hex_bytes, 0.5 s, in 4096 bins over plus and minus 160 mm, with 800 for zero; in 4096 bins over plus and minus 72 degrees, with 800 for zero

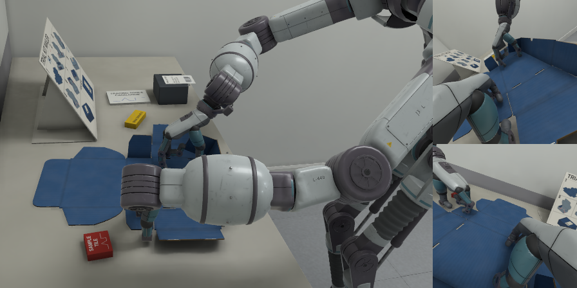R -28 750 1144, 4 97 -23, -99 1 -14, 49, tips 22 10 153, 22 103 154, 8 54 91. L -95 765 896, -2 99 10, 18 10 -98, 28, tips 24 -25 133, 24 -92 135, 8 -54 93. Base. Camera 772, 5 50 86, 99 -10 0

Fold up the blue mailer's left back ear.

8008008008008008009C380080080080080080080080080080180A863803808800C3F800800800800800800800800800800800800
